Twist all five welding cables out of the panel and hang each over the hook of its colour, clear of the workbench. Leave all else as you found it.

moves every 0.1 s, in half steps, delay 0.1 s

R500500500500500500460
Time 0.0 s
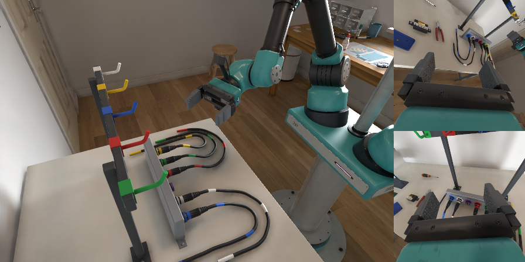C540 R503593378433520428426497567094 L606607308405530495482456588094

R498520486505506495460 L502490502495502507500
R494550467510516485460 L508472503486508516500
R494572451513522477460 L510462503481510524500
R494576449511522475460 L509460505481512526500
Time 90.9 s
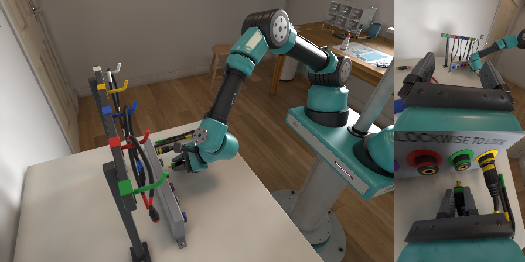C540 R481658387425565513477456587021 L612582311405472515515500599094

R502510498467512486500
R502514498469512488500
R502516500473512489511
R502512498485508492500
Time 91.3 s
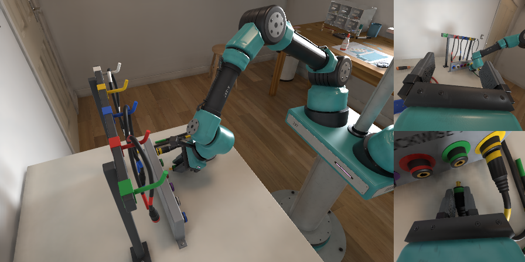C540 R482661387434575502483482597026 L612582311405472515515500599094

hold
hold
hold
hold
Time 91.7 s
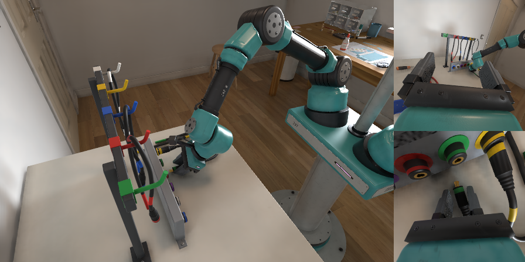C540 R482662387435576502484484597032 L612582311405472515515500599094

R509458507498500500500
R522420517498504500500
R540422537495514495500
R552456555491524489494
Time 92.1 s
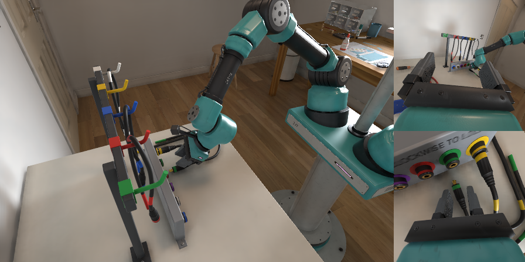C540 R487650391436577503488486598032 L612582311405472515515500599094

R558476568490530487500
R558490570490532487500
R558492570490534487500
R558492568492534487500
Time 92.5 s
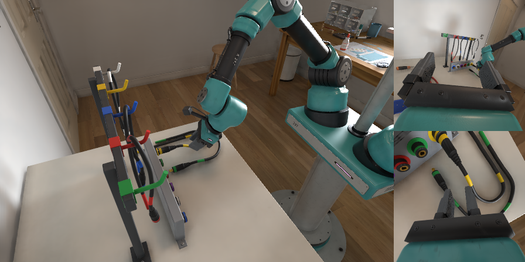C540 R498646404443582509507494600026 L612582311405472515516500599094

R558492570491534489500
R556494569493534489500
R556494567493534489500
R557494565493536489500
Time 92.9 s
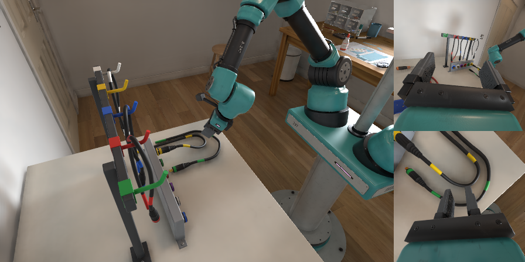C540 R510644418453587516531499595026 L612582311405472515516500599094

R556492567495536491500
R551494559495534491500
R532496538497522494500
R510500513
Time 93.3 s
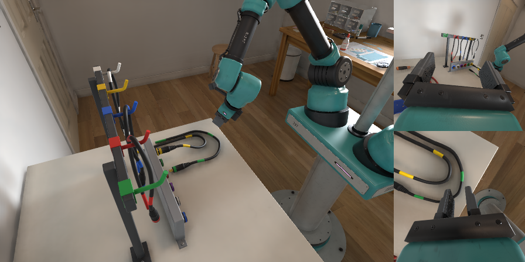C540 R522642432464591523554501584026 L612582311405472515516500599094

hold
hold
R478540511500516500500
R461578523500530500500
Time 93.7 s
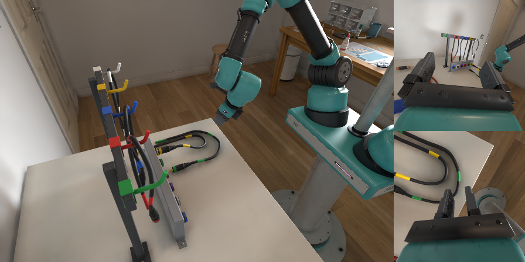C540 R521643432465591523556500583026 L612582311405472515515500599094

R461588523500528500500
R474574517500518500500
R482558512500510500500
R491536507
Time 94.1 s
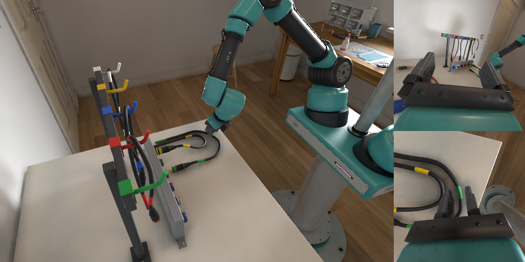C540 R514661437470591529570500571026 L612582311405472515515500599094

R498516504
hold
hold
R500500498500500500474
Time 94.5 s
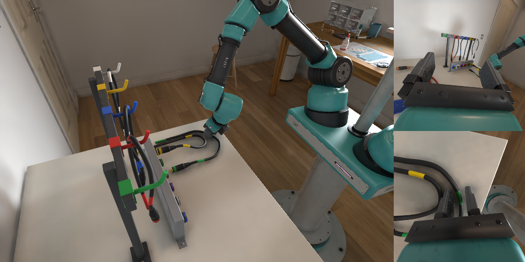C540 R513664437470591529571500571026 L612582311405472515515500599094

hold
R500500500
hold
hold
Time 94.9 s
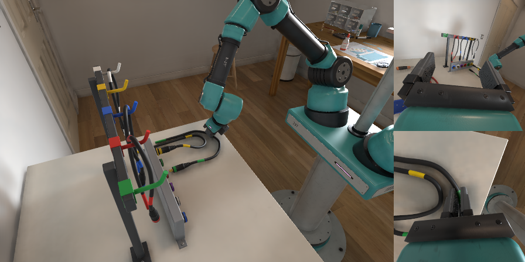C540 R513664437470591529571500571009 L612582311405472515515500599094

hold
hold
hold
R497478496500500502500
R491458489500500504500
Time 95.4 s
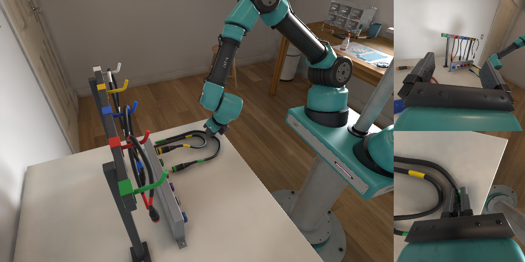C540 R513664437470591529571500571009 L612582311405472515515500599094

R483454478499500508500
R475460471497500512500
R472448466496500514500
R468436462494500515500
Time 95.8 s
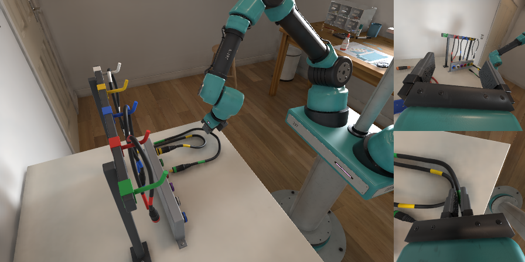C540 R509654432464589528570506571009 L612582311405472515515500599094

R462428451492502517500
R453424440491502521500
R447426435491502523500
R446428433489504523500
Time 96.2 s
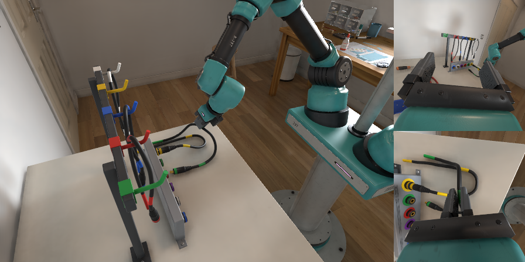C540 R500638421452585524569520569009 L612582311405472515515500599094

R446426431487504523500
R447422435487506525500
R451418438487506525500
R456414444487506523500
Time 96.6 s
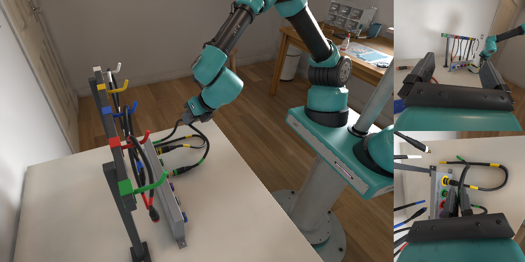C540 R489621407439577519567538564009 L612582311405472515515500599094

R463412453485506522500
R467408458485506522500
R475404459485506520500
R483402458485506520500
